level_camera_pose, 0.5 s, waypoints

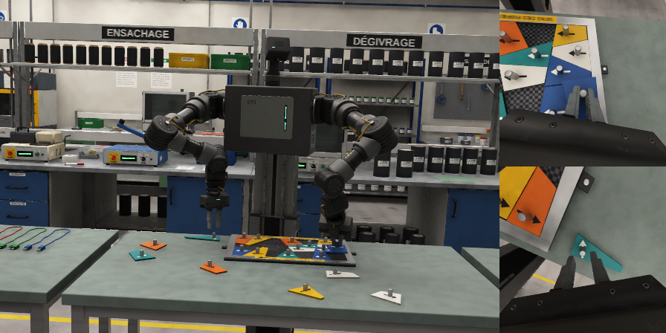R -121 523 2070, 0 100 0, -78 0 -63, 28. L 329 520 1870, 18 81 56, 95 0 -31, 12. Base. Camera 581, 0 14 99, 100 -4 0
R470631768500600500422500437028 L582630718518581556595500469012 B500500500

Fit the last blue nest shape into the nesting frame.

R470633768501600500422500437028 L582633718518581556595500469000
